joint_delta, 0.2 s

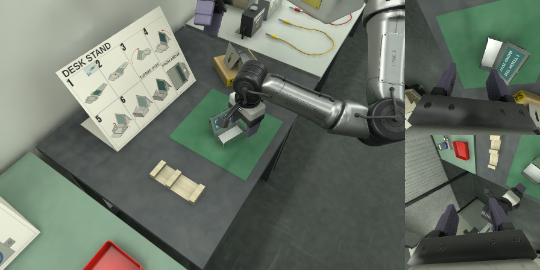R joints 94 17 -81 112 56 -70 -23, 504 98 395, 58 50 -65, -56 -33 -76, 60. L joints 51 46 -61 114 64 -101 60, 458 231 123, 0 4 -100, 2 -100 -4, 60. Torso joints 416. Camera 842 590 779, -32 -49 -81, -83 55 0

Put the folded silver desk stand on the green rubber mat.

done
